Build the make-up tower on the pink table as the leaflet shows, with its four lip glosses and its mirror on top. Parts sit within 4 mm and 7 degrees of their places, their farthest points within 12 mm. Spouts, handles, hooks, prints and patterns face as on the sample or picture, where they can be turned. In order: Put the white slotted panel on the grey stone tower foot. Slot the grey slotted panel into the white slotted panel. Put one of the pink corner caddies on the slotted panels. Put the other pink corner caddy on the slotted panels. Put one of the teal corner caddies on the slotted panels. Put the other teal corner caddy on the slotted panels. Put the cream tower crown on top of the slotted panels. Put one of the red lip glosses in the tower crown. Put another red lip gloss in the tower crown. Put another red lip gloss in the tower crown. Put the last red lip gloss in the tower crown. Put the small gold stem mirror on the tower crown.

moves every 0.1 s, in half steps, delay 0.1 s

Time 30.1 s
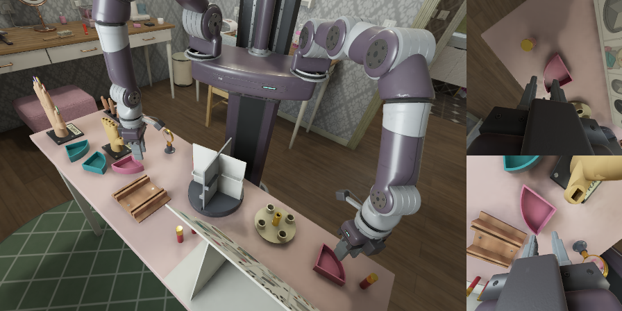C541 R430644404501600501494499600030e436518412 L583643319500600500402500478030e579532363

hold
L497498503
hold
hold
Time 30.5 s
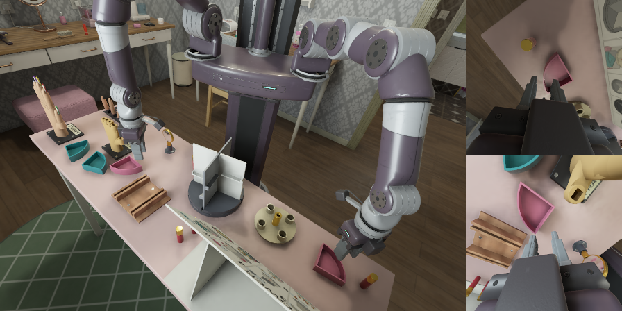C541 R430644404501600501494499600030e436517412 L583643319500600500402500478030e579532363

hold
R489496493
R478492482
R468488470
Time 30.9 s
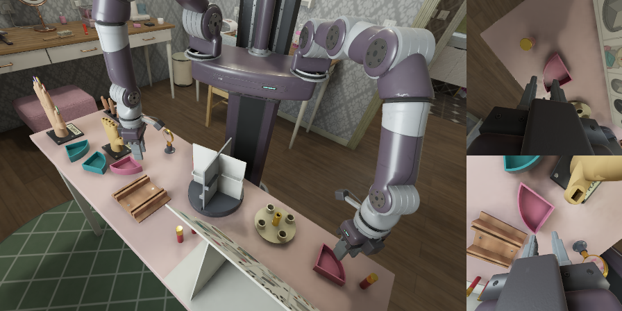C541 R429644404500600501494499600030e436517412 L583643319500600500402500478030e579532363

R462488464
R460488464
R463492469498500501500
R477502480
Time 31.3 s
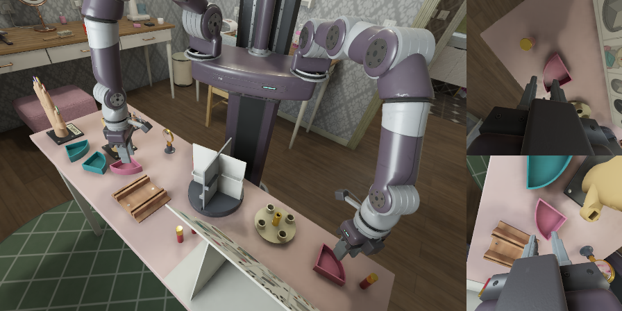C541 R422642396501600501494499600030e434517411 L583643319500600500402500478030e579532363

R489512491
R498514499
R501508502
hold
